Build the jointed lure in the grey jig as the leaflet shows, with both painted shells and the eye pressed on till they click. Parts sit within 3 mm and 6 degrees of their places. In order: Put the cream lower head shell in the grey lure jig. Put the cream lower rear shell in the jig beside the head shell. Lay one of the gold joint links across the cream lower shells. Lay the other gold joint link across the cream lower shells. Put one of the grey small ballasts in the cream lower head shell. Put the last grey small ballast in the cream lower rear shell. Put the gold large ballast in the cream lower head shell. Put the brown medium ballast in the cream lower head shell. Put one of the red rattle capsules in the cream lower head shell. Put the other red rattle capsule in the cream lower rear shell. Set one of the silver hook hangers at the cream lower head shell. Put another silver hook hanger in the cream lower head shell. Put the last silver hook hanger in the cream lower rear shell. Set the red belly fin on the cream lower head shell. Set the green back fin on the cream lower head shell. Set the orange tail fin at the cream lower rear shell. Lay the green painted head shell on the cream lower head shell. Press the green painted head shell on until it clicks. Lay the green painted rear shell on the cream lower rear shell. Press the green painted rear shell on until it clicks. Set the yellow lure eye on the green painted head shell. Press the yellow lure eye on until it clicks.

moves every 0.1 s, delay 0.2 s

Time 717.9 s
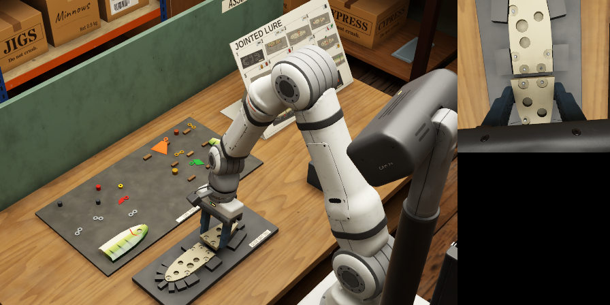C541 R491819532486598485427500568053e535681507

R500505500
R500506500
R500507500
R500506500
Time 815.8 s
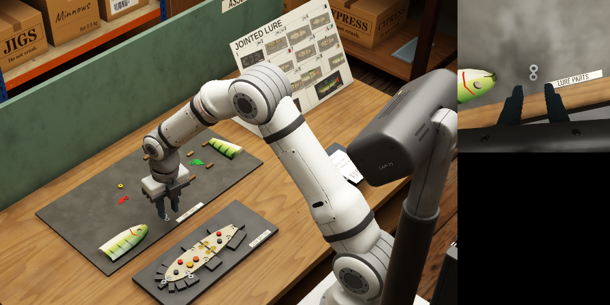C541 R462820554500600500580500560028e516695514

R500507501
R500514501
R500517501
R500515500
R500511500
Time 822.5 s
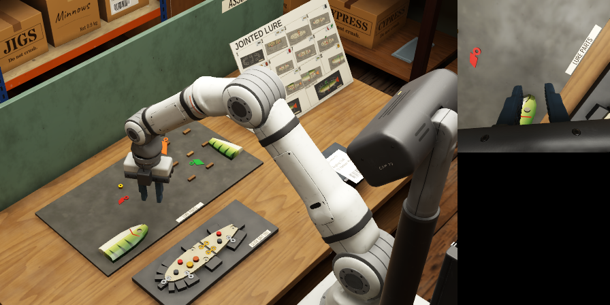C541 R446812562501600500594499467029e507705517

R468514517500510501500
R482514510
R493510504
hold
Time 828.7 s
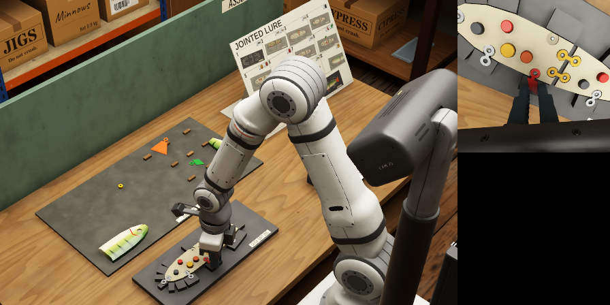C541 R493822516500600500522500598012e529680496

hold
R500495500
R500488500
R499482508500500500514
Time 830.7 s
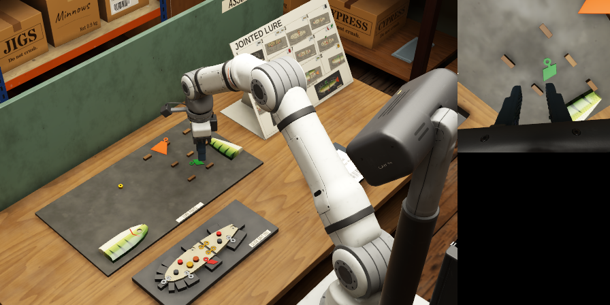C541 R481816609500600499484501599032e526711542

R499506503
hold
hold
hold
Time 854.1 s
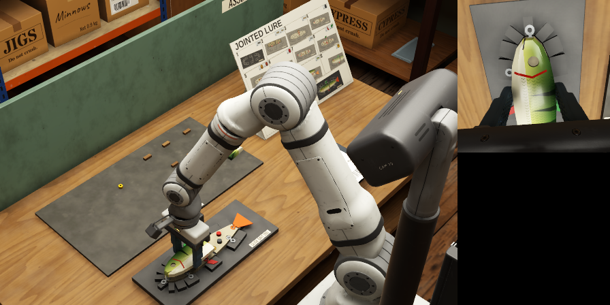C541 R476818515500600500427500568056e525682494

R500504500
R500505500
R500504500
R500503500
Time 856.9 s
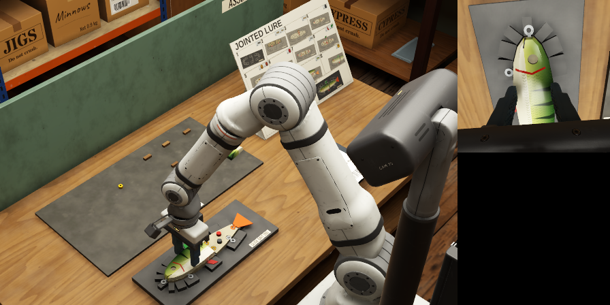C541 R476817516500600500427500568035e525682493

hold
hold
R501501500
R501503500
R500504500
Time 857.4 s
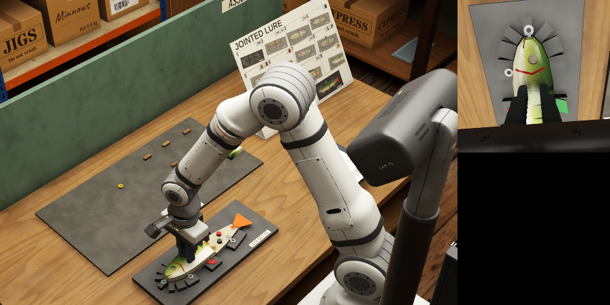C541 R476817516500600500427500568016e525682493

R500504500
hold
hold
hold
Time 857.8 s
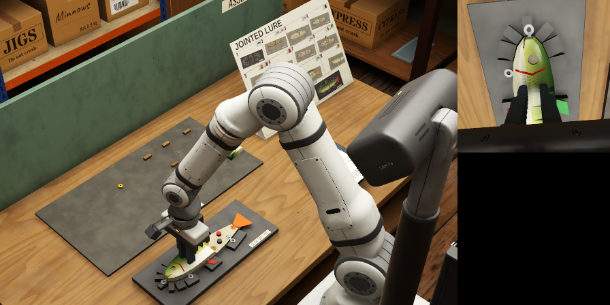C541 R476818516500600500427500568016e524682494

R500504500
R500506500
R500508500
R500509500
R500510500
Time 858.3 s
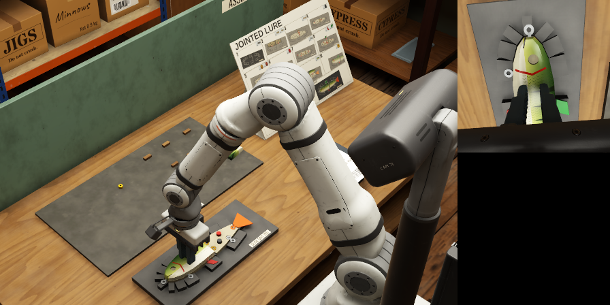C541 R476818516500600500427500568016e524682494

hold
R499510500
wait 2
R500502500
R500495503500501500540
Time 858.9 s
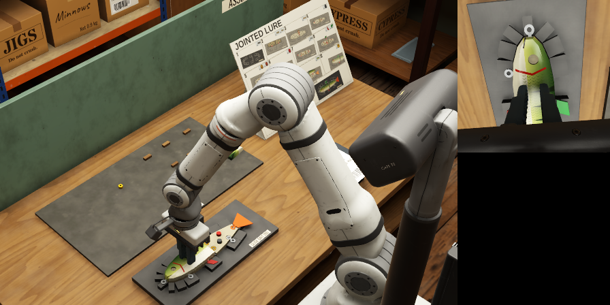C541 R476818516500600500427500568016e524682494

R503488515500502500540
R506483531500505500540
R510486549500513500540
R512491563500523500532
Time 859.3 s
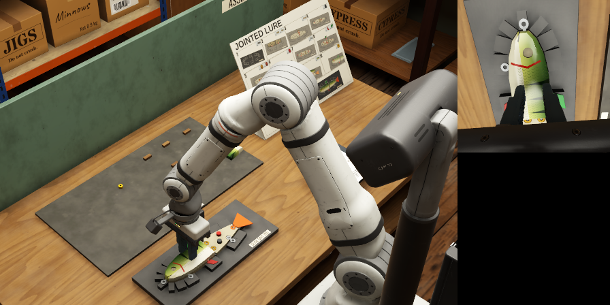C541 R477814522500600500429500571032e527681496

R514495571500529500500
R514497574500532500500
R514498574501533499500
R515499574501533499500
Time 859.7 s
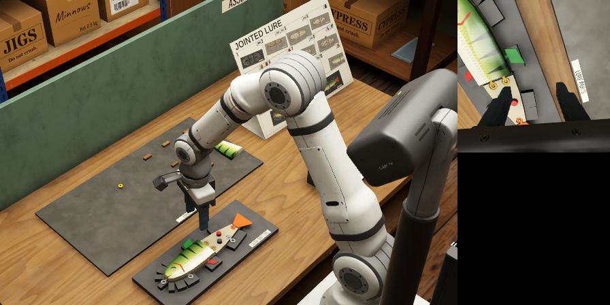C541 R482812549499600499460501592064e530684508

R515500574501533499500
R514500574501534500500
R514501574501534500500
R514501574501533500500
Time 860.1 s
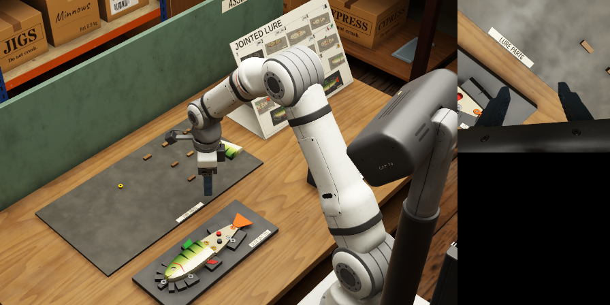C541 R488811580500600499506501600064e532692524

R514503574501532499500
R514505572501530499500
R512509564501522500500
R510512552501513500500
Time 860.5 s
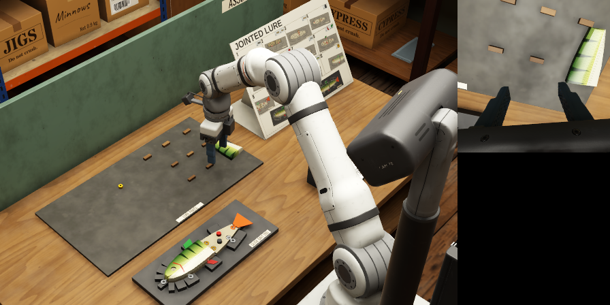C541 R494813610500600499549500587064e533705541

R506513534
R503512518
R501507507
R500503501
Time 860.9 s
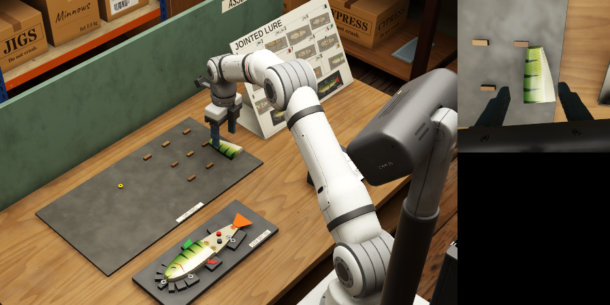C541 R497818626500600500559500581064e533717550

hold
hold
R500505500
R499510501
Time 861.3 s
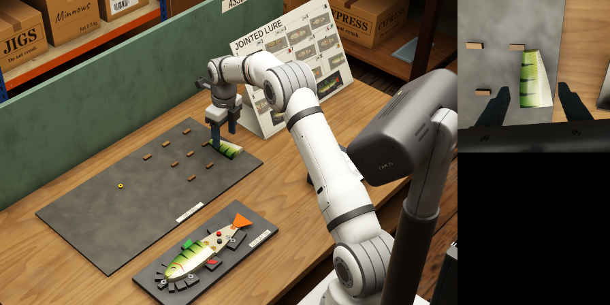C541 R497819626500600500559500581064e533718551

R499512501
R500511500
R501511499
R500510500
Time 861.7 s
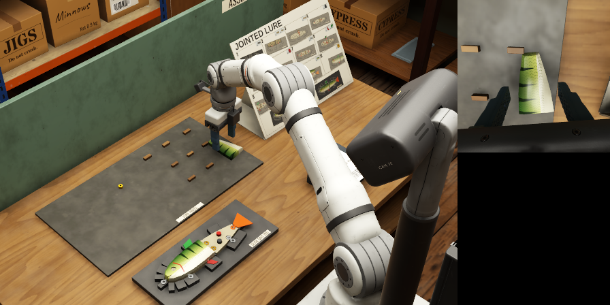C541 R497823626500600500559500581064e533720552

R500508500
R500505500
hold
hold
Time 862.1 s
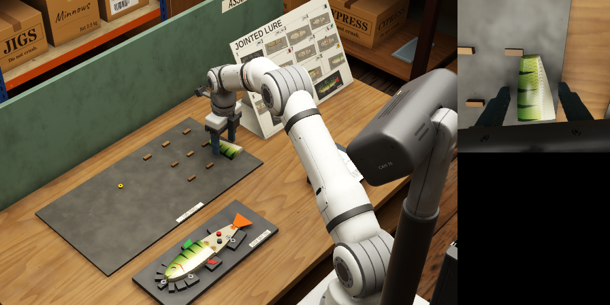C541 R497826626500600500559500581064e532721553

R500500500500500500474
hold
hold
hold
hold
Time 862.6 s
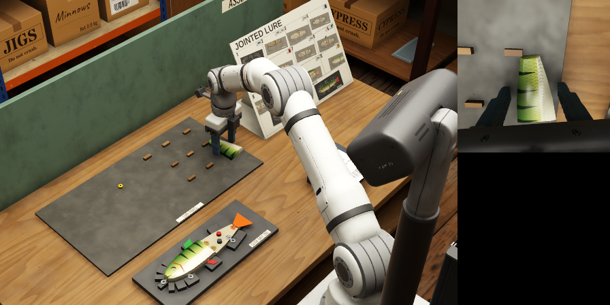C541 R497826626500600500559500581053e532722553

hold
R500500500
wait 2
R500493500
R500484498
R500473489500503500500
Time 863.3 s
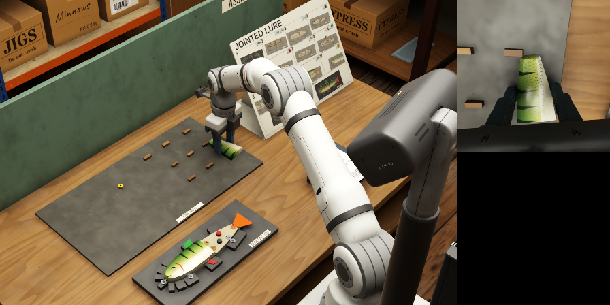C541 R497826626500600500559500581047e532721553

R500468477500509500500
R500470458500521500500
R499478442500534500500
R499486432500542500500
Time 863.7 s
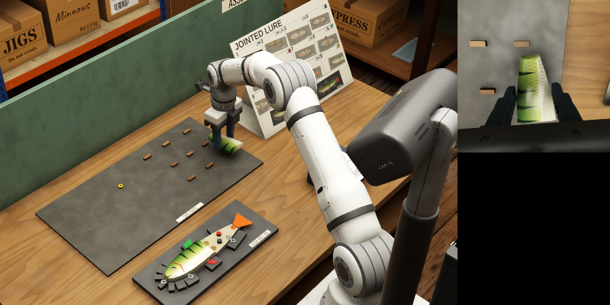C541 R497816620500600501566500575047e534709545

R499492429499544500500
R499496428499545500500
R499499428499545500500
R499500428499545500500
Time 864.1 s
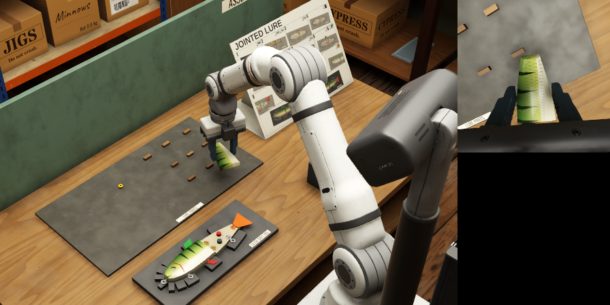C541 R496810592500600501597500526047e536692528

R499501429499545500500
R499502429500544499500
R499504431500541499500
R499506439499530500500
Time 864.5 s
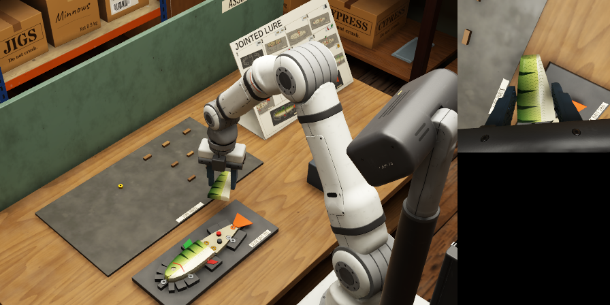C541 R496810563500600500593500463047e537682512

R499508451499517500500
R499510468499507500500
R500510482
R500506493
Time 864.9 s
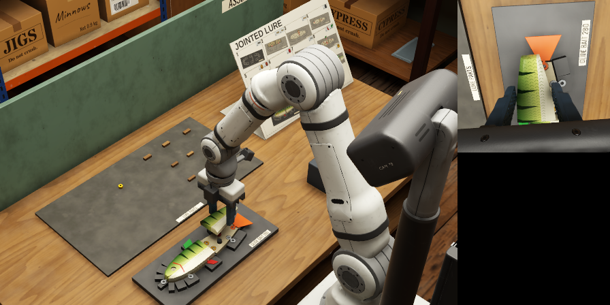C541 R496813540500600500573500432047e537679503

R500502498
hold
hold
R500504500
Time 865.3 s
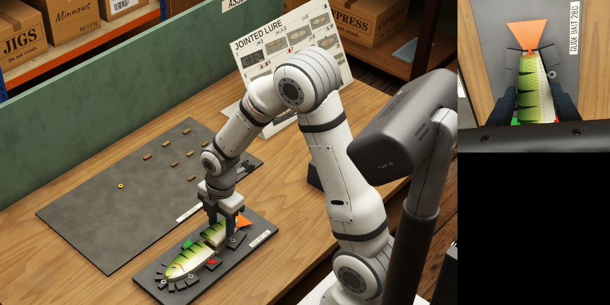C541 R496815537500600500573500431047e536679503

R500509501
R500509501
R500506501
R500504500
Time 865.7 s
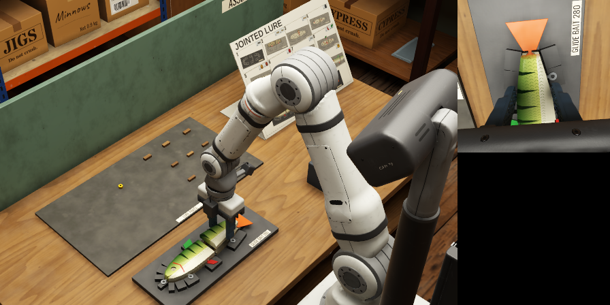C541 R496818537500600500573499431047e534681504

R500505499
R500505500
R500503500
R500501500
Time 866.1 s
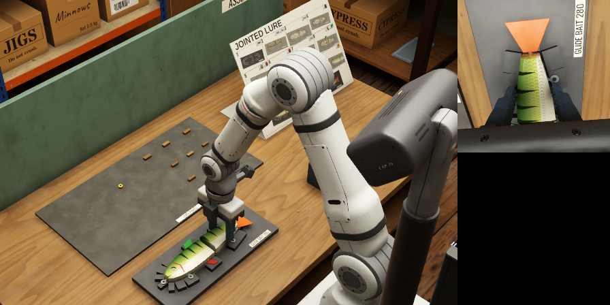C541 R496820537500600500573500432047e533681505

R500501500
hold
hold
R500501500500500500510
R500501500500500500506
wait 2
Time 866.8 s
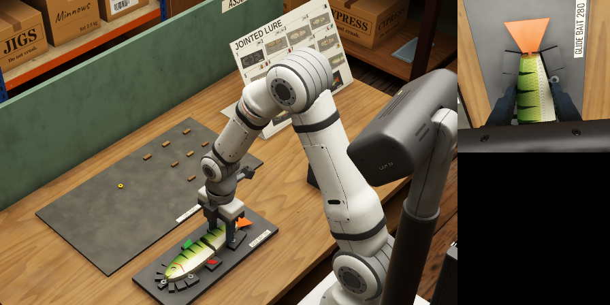C541 R496820537500600500573500431047e533682506

R500497500
R500492500
R500490500
R500492500
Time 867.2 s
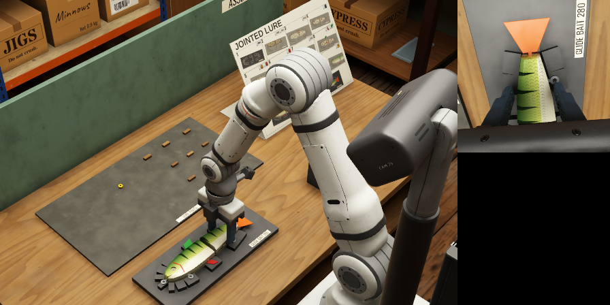C541 R496820537500600500573500431053e534681505

R500495500
R500498500
hold
R500500500500500500463
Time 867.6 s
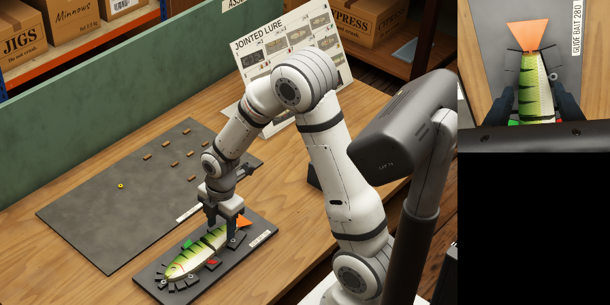C541 R496817537500600500573500432053e535680504

R500500500
hold
hold
hold
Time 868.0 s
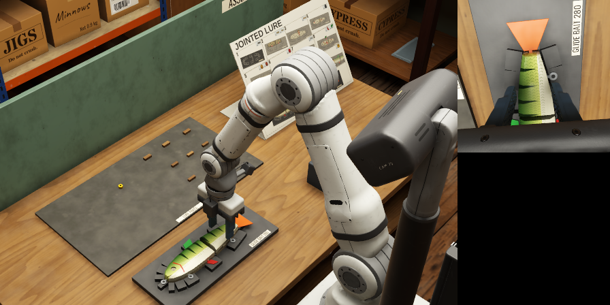C541 R496817537500600500573500432038e535680504

hold
hold
hold
hold
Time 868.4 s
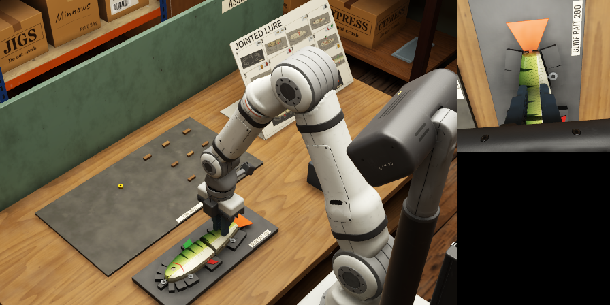C541 R496817537500600500573500432016e535680504

R500501500
R500503500
R500504500
R500504500
R500503500
hold
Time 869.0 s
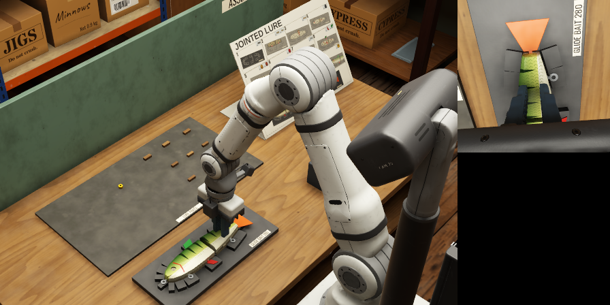C541 R496818537500600500573500432016e534680504

hold
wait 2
R500505500
R500506500
R500508500
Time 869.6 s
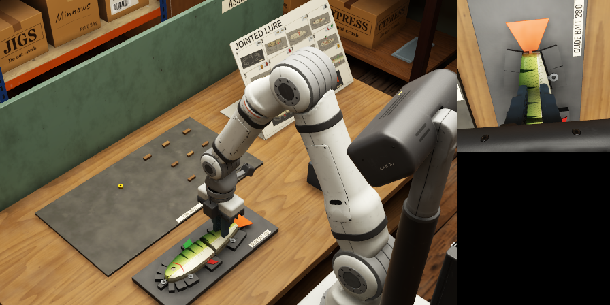C541 R496818537500600500573500432016e534681504

R500509500
R500510500
hold
hold
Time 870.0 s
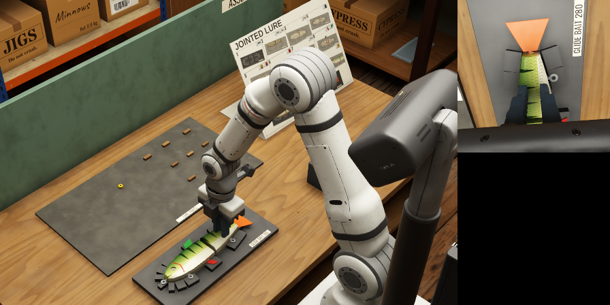C541 R496818537499600500573501432016e534681505

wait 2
R500503500
R498496501500500499512
R491489507
R481484514
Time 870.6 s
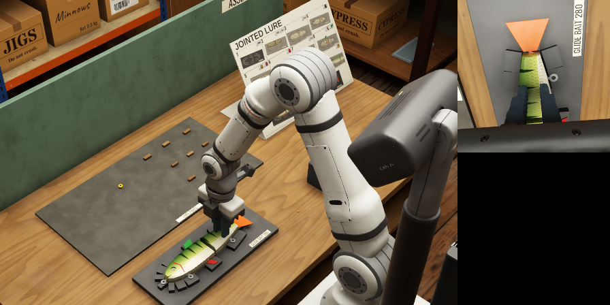C541 R496818537500600500573500432016e534681504

R467486524500498500500
R455490532500497500500
R447494538500496500500
R445496539500496500500
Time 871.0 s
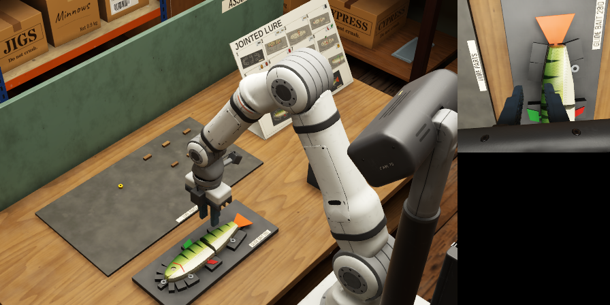C541 R483813546500600500574500433028e530683507

R445498539500496500500
R445499539500496501500
R445500540500495501500
R445502540500495501500
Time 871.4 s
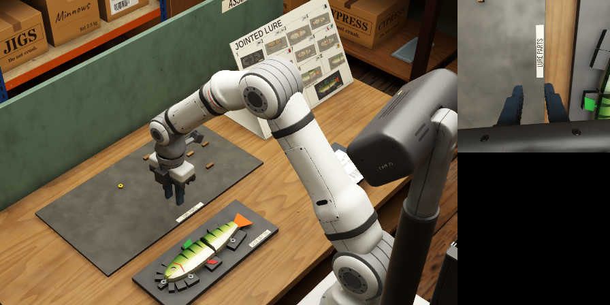C541 R460811562501600500578499438028e518695516

R446504539501496501500
R448506537501497501500
R455509533501497500500
R464512526
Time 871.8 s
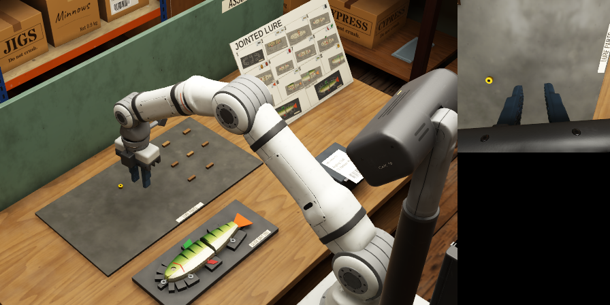C541 R438813578500600500582500442028e505714525

R477513516
R488511508
R496506503500500501500
R499503501
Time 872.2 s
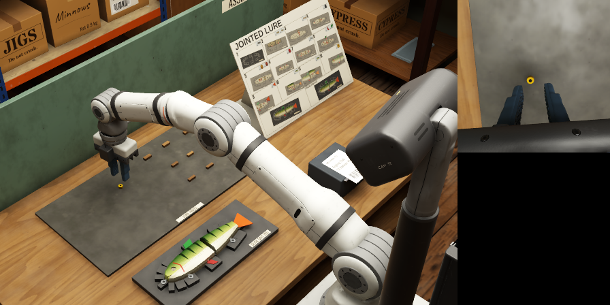C541 R428818585501600500583499444028e497731530

hold
hold
R500504500
R500509499
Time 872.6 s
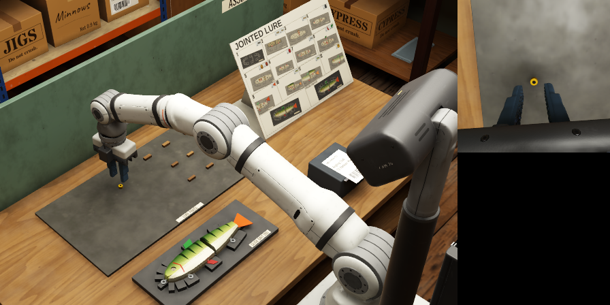C541 R427819585500600500583500444028e497732531

R500512499
R500511500
R500510500
R500510500
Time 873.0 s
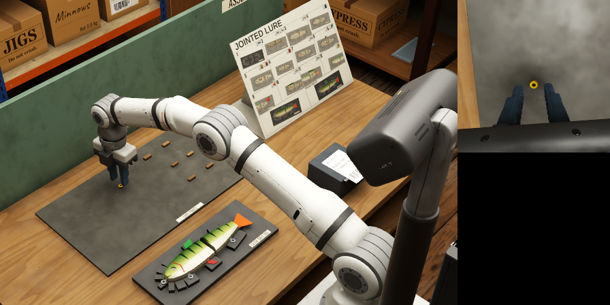C541 R427823585500600500583500444028e497734531

R500508500
R500505500
hold
hold
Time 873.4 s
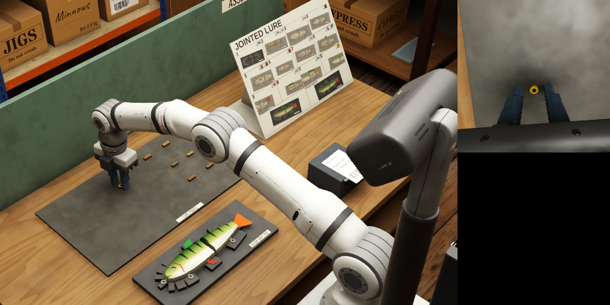C541 R427826585500600500583500444028e496735531

R500500500500500500480
hold
hold
hold
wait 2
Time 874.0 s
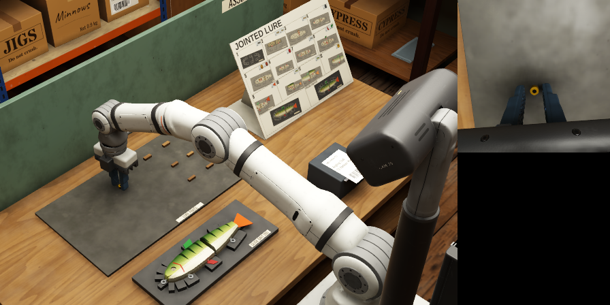C541 R427826585500600500583500444014e496736531

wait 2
R501493500
R501485498
R505473491
R510467481
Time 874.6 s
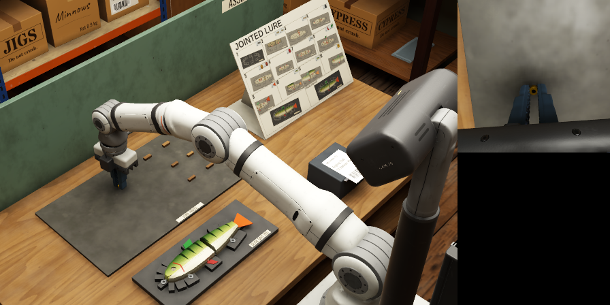C541 R427825585500600500583500444010e497734531

R518468465
R526475451
R531484442500499500500
R533490439
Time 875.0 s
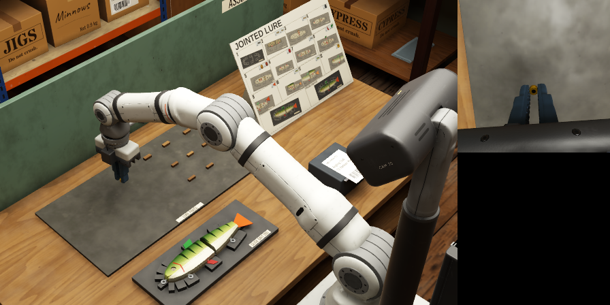C541 R432813575500600500583500444010e503714522

R533496438
R533498438
R533500438
R533501437
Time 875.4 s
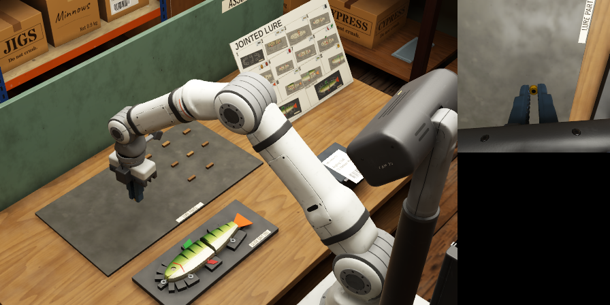C541 R448809547499600500583501444010e512695508

R533503438
R532504440
R528506447500499499500
R522508457
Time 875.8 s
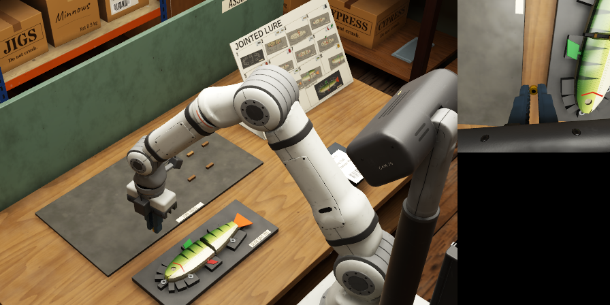C541 R460810525499600500583501444010e521684495

R514510472
R508509485499500500500
R503506494
R501502498
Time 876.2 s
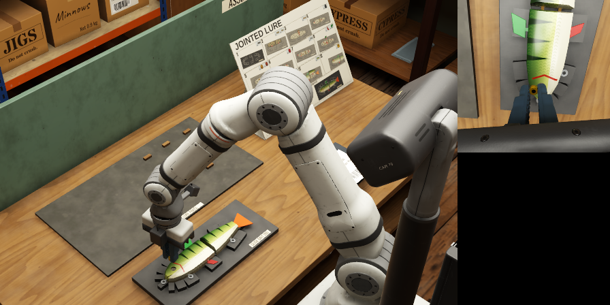C541 R468813510500600501584500445010e523682489

hold
hold
R500504500
R500507499
